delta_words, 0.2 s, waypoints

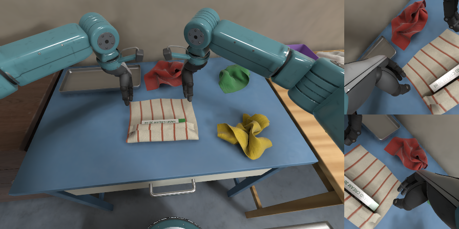R 56 410 374, 5 87 -50, -8 50 86, 22, tips 15 28 125, 21 66 125, 4 65 125. L -149 411 358, 5 87 -49, 8 -50 -86, 23, tips 15 -28 124, 21 -65 125, 4 -66 125. Base. Head -6 54. Camera 1262, 0 81 58, 100 0 0

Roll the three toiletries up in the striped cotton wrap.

R left 4 up 1 near 5 tipaway 2 open 18t500489500i500511500m500511500 L left 3 up 2 near 3 tipaway 2 open 19t500511500i500488500m500488500 B500500500
